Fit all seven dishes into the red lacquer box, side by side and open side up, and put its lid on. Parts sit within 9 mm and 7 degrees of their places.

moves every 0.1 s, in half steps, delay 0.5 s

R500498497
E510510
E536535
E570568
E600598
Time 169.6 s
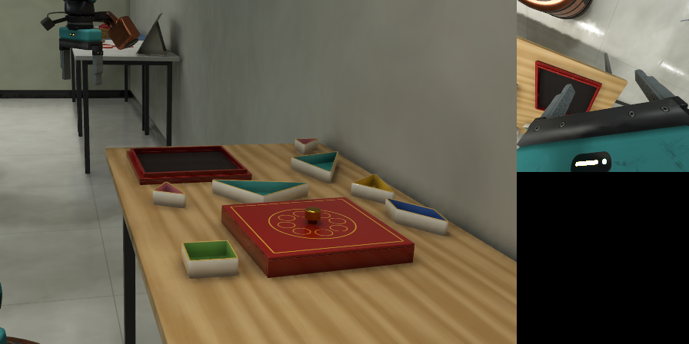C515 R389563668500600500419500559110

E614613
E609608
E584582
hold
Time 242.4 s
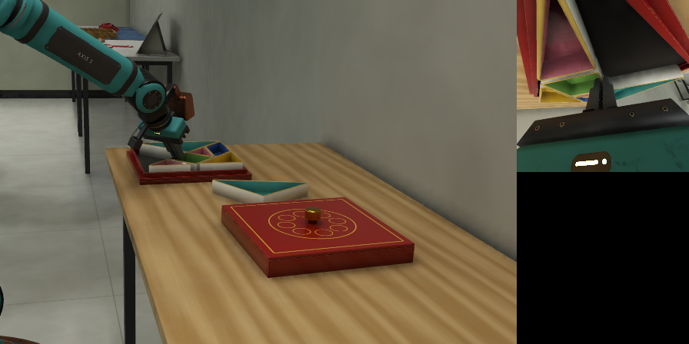C515 R452606657529578556411501545003

hold
R499492498
R499484498
R499468498
R501456497500502500506
R512452492500508500500
R526460480500514500500
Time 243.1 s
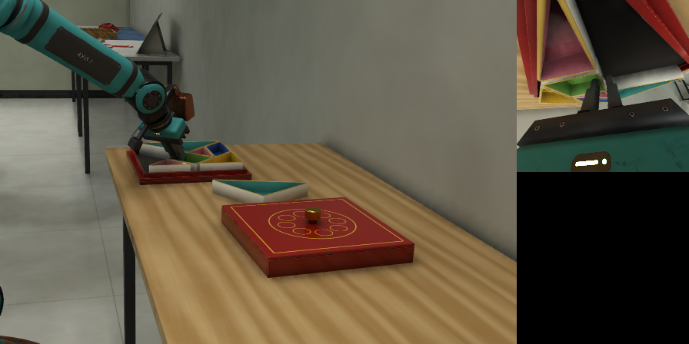C515 R452606657529578556411501545014

R555474458500530500500
R582488437502546499500
R611494417502560499500
R626496405502570499500
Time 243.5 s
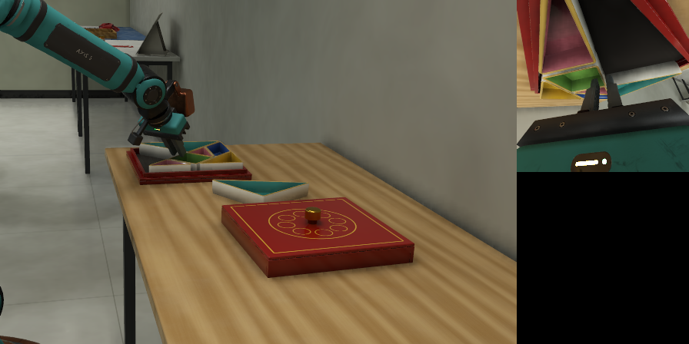C515 R452602657529578556411501545018

R637496396502576499500
R638498391500578497500
R637500391500578497500
R632504394499576497500
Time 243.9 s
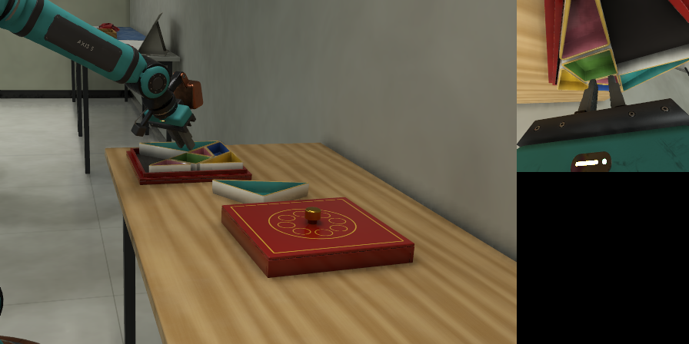C515 R460597652536578551418500557020

R617510405499568497500
R595514419499556497500
R563512444499540498500
R536508466498524498500
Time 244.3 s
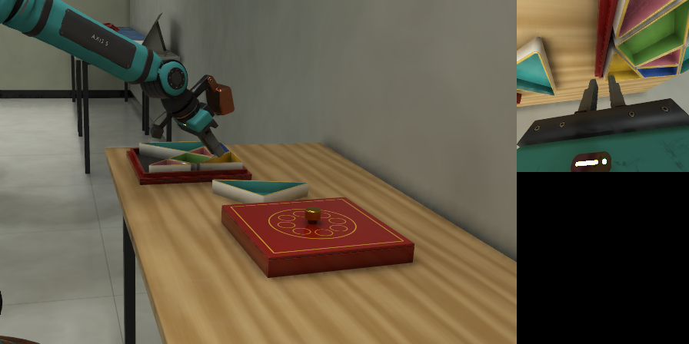C515 R478597638551578537443499582020

R516504484
hold
hold
hold
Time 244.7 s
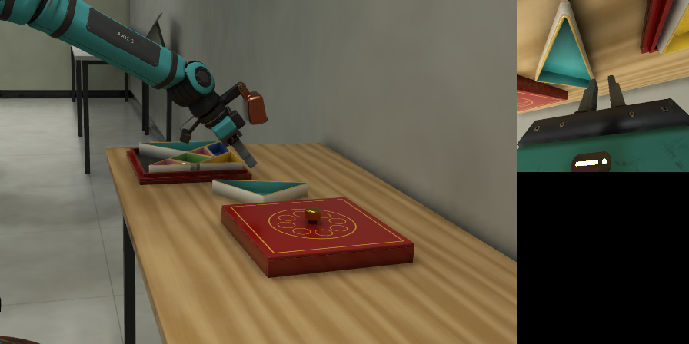C515 R501599620562578511483499599020

hold
R498508500
R498518500
R498530500
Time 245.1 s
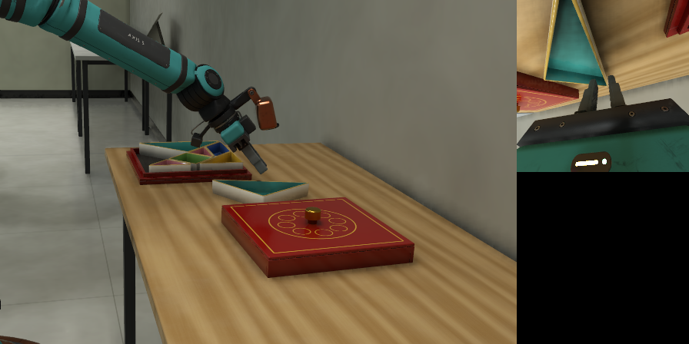C515 R506601616563577504494500600020

R498534498
R498530498
R498524498
R498512500
